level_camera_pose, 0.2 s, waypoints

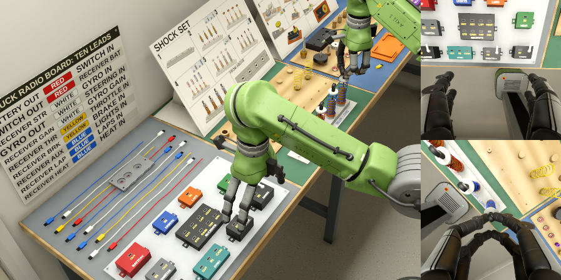R 326 781 1064, 0 100 0, -24 0 97, 2, tips 16 -8 146, 18 10 146, -18 6 145, -18 -4 145. L 28 758 616, 0 100 0, 61 0 79, 126, tips 18 74 147, 18 -74 147, -18 -74 147, -18 74 147. Base. Camera 910, -6 69 72, 100 8 0
R581695516500600500476500597002t500500500i500500500m500500500r500500500 L507690404500600500561500579126t500500500i500500500m500500500r500500500 B500500500

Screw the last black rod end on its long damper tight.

R581695516500600500485500599000t503523487i497467480m500471481r500530480
